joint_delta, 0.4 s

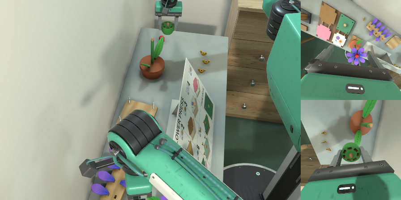R joints 86 100 -96 108 -92 80 108, 385 -615 225, 0 1 -100, 99 -16 0, 57. L joints 114 44 -98 94 108 -98 50, 600 241 463, 0 0 -100, 0 -100 0, 110. Torso joints 720. Base. Camera 614 553 1143, -8 -63 -77, -99 13 0

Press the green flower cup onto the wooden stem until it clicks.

R512387556503514567609490 L501500500501500500501500 B500500500
